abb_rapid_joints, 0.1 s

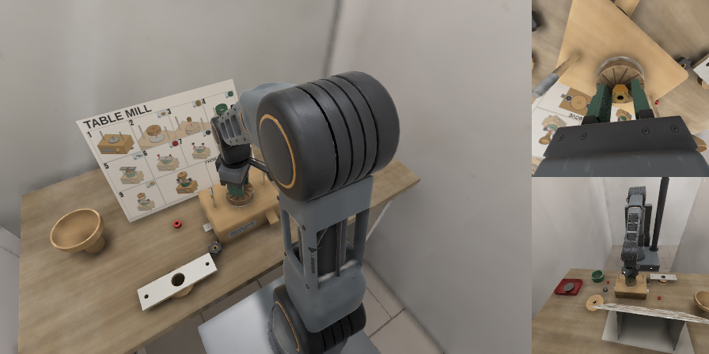R joints 4 7 124 0 49 130, 412 -27 124, 0 0 -100, -71 70 0, 33. Torso joints 488. Base. Camera 7 127 662, 56 -33 -76, -51 -86 0
MoveAbsJ [4.4,7.3,124.1,-0.3,48.5,130.2], vmax, fine, tool0;
g_MoveTo 33.0;
Set_torso [488.1];
Set_base [0.0,0.0,0.0];

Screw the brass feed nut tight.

MoveAbsJ [4.4,7.3,124.1,-0.2,48.4,102.3], vmax, fine, tool0;
